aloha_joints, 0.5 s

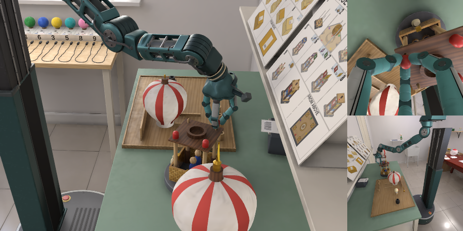R joints 33 52 50 30 -75 130, 609 -286 211, 0 0 -100, -96 -27 0, 12, tips 0 -14 151, 13 8 152, -11 7 152. Torso joints 835. Base. Camera 504 -1227 838, -2 84 -54, 100 3 1
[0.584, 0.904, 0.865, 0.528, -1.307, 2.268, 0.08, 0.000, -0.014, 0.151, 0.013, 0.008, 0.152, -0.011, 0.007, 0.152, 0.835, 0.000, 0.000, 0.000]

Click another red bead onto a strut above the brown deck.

[0.584, 0.902, 0.828, 0.533, -1.274, 2.247, 0.00, 0.000, -0.005, 0.147, -0.001, -0.001, 0.144, 0.001, 0.000, 0.146, 0.835, 0.000, 0.000, 0.000]
